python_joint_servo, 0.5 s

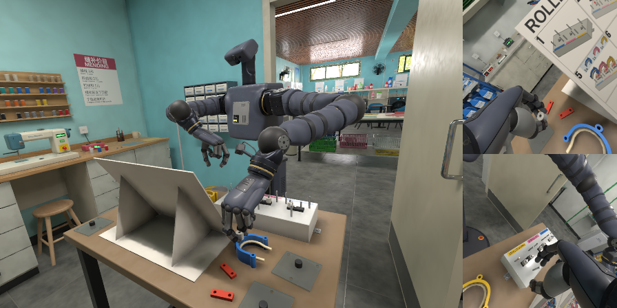R joints 86 -9 -84 62 116 -76 -63, 434 201 197, 1 0 -100, -65 76 0, 34, tips 15 22 125, 24 72 126, 6 71 125, -10 40 66, -21 39 60. L joints 72 75 -82 85 79 -45 12, 578 492 120, 0 0 -100, -100 2 0, 9, tips 14 -35 124, 24 -58 125, 6 -59 125, -10 -41 57, -22 -41 52. Torso joints 752. Base. Camera 850 824 415, -60 -76 -25, -77 63 -7
right.servo_j([1.503, -0.155, -1.467, 1.088, 2.020, -1.320, -1.098])
right.gripper.move(0.034)
right.move_thumb(0.015, 0.022, 0.125)
right.move_index(0.024, 0.072, 0.126)
right.move_middle(0.006, 0.071, 0.125)
right.move_ring(-0.010, 0.040, 0.066)
right.move_little(-0.021, 0.039, 0.060)
left.servo_j([1.264, 1.315, -1.424, 1.481, 1.379, -0.777, 0.206])
left.gripper.move(0.009)
left.move_thumb(0.014, -0.035, 0.124)
left.move_index(0.024, -0.058, 0.125)
left.move_middle(0.006, -0.059, 0.125)
left.move_ring(-0.010, -0.041, 0.057)
left.move_little(-0.022, -0.041, 0.052)
torso.move(0.752)
base.move(0.000, 0.000, 0.000)

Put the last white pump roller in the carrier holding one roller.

right.servo_j([1.503, -0.154, -1.467, 1.090, 2.019, -1.319, -1.098])
right.move_middle(0.006, 0.072, 0.125)
right.move_ring(-0.010, 0.041, 0.066)
left.servo_j([1.192, 1.644, -1.427, 1.926, 1.025, -0.867, 0.880])
left.gripper.move(0.000)
left.move_thumb(0.017, -0.048, 0.120)
left.move_index(0.022, -0.050, 0.123)
left.move_middle(0.006, -0.054, 0.123)
left.move_ring(-0.011, -0.042, 0.056)
left.move_little(-0.022, -0.042, 0.051)
